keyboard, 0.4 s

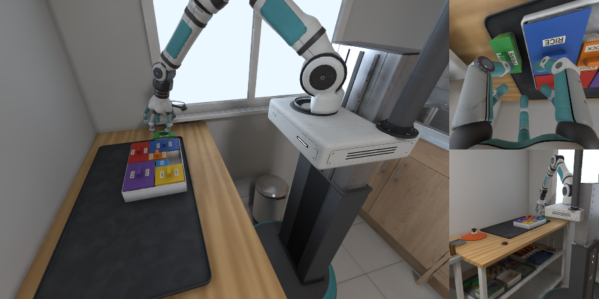R -298 419 835, -27 96 8, -77 -16 -62, 66, tips 0 -41 146, 39 -13 146, 24 33 146, -24 33 146, -39 -13 147. Base. Camera 1428, 0 55 84, 100 -1 0

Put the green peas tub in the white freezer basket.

> a4 f5 w30 k5 e15 l7
